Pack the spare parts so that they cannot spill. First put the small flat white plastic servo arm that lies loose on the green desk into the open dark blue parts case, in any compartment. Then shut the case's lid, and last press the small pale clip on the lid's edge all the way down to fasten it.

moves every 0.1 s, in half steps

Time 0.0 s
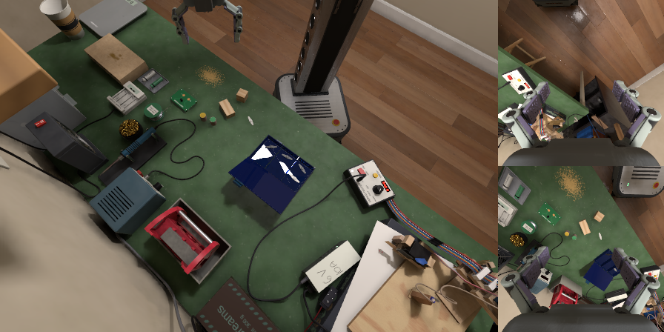C570 R480598365500600500600500507106e473492430 L662598329500600500600500507106e657549410

R502496503500500500460 L501498502
R507500501500496500460
R524508489500490500460
R545520475498480501500 L502498503
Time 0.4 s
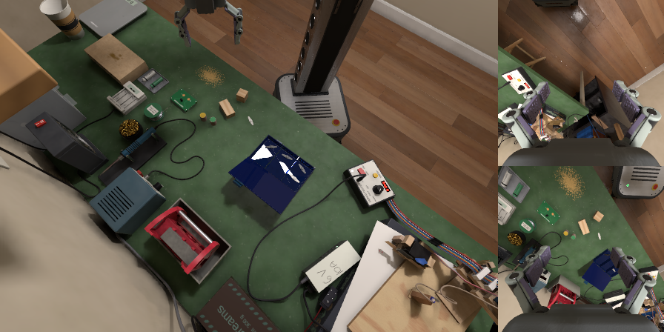C570 R481599364501600500600499510097e474498433 L662598329500600500600500507106e657549410

R571534456498472501460
R591542442498464501460
R603548434499460503460
R601544434499460503471
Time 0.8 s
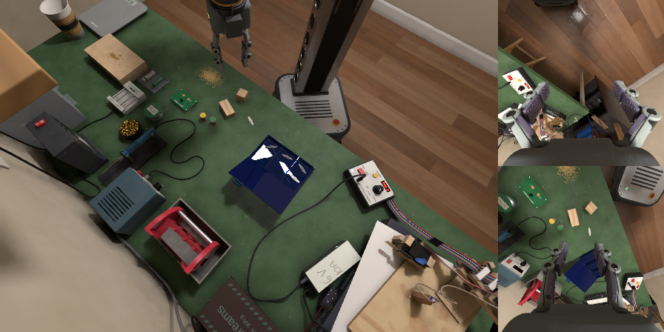C570 R494606355500600500596500529041e488529436 L662598329500600500600500507106e657549410

R586538445499466503500
R564526459498474501500
R541516475498484501500
R523508487
